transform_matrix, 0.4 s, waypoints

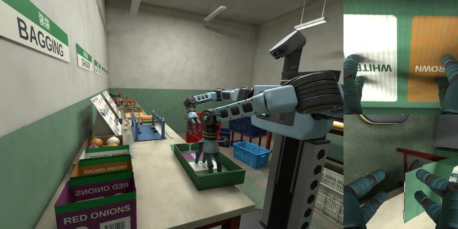R 368 -318 856, 3 56 -83, 4 83 56, 42, tips 19 -29 131, 19 29 131, -19 29 131, -19 -29 131. L 482 31 814, 0 0 -100, 4 100 0, 112, tips 19 66 131, 19 -66 132, -19 -66 131, -19 66 131. Base. Camera 818 548 1158, -31 -93 -19, -95 31 3
right matrix: -0.999 0.040 0.034 0.368 0.053 0.827 0.559 -0.318 -0.006 0.560 -0.828 0.856; gripper: 0.042; thumb: 0.019 -0.029 0.131; index: 0.019 0.029 0.131; middle: -0.019 0.029 0.131; ring: -0.019 -0.029 0.131
left matrix: -0.999 0.043 0.004 0.482 0.043 0.999 -0.003 0.031 -0.004 -0.003 -1.000 0.814; gripper: 0.112; thumb: 0.019 0.066 0.131; index: 0.019 -0.066 0.132; middle: -0.019 -0.066 0.131; ring: -0.019 0.066 0.131
base: 0.000 0.000 0.000

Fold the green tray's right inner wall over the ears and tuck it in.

right matrix: -0.999 0.042 0.032 0.370 0.053 0.824 0.565 -0.319 -0.002 0.566 -0.825 0.844; gripper: 0.043; ring: -0.019 -0.030 0.131
left matrix: -0.999 0.042 -0.001 0.482 0.042 0.999 0.000 0.031 0.001 0.000 -1.000 0.803; gripper: 0.101; thumb: 0.019 0.061 0.133; index: 0.019 -0.060 0.133; middle: -0.019 -0.063 0.133; ring: -0.019 0.059 0.134
